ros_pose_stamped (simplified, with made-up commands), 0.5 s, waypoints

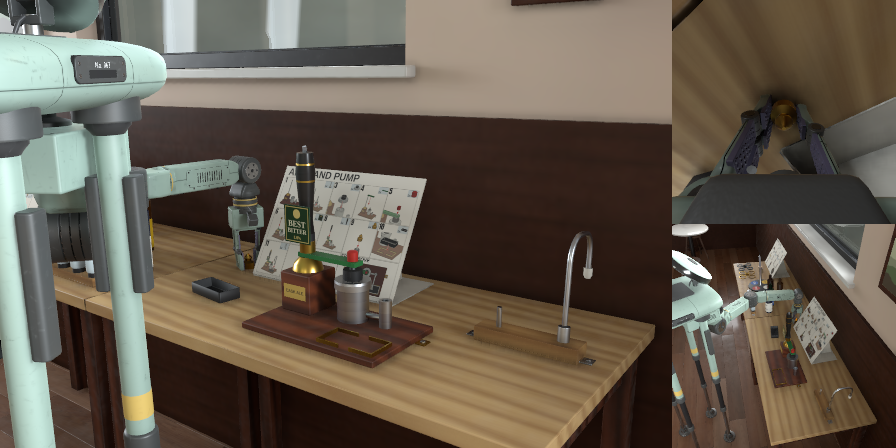R 897 -65 19, 0 0 -100, 52 -85 0, 30. Base. Camera -782 -620 522, 96 18 -23, 18 -98 -2
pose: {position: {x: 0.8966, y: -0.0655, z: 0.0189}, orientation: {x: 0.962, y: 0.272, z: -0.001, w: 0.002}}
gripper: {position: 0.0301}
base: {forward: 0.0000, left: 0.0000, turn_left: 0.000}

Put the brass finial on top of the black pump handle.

pose: {position: {x: 0.8956, y: -0.0657, z: 0.0259}, orientation: {x: 0.962, y: 0.272, z: -0.001, w: 0.003}}
gripper: {position: 0.0204}
base: {forward: 0.0001, left: 0.0002, turn_left: 0.001}
